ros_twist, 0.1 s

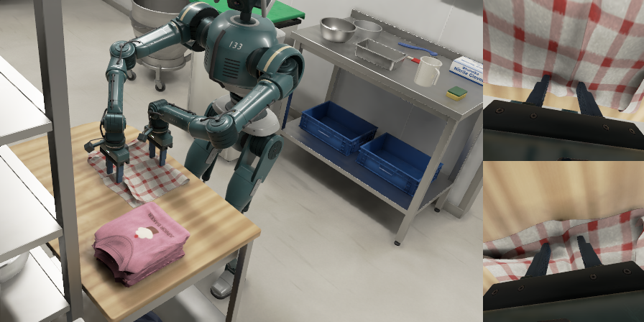R 528 -35 814, 1 0 -100, -1 -100 0, 49. L 351 -32 814, -1 0 -100, 0 -100 0, 49. Base. Camera 1255 1126 1892, -62 -52 -58, -71 69 14

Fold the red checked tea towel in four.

right_twist: {linear: {x: 0.000, y: 0.000, z: 0.000}, angular: {x: 0.00, y: 0.00, z: 0.00}}
right_gripper: {position: 0.049}
left_twist: {linear: {x: 0.000, y: 0.000, z: 0.000}, angular: {x: 0.00, y: 0.00, z: 0.00}}
left_gripper: {position: 0.049}
cmd_vel: {linear: {x: 0.000, y: 0.000}, angular: {z: 0.00}}
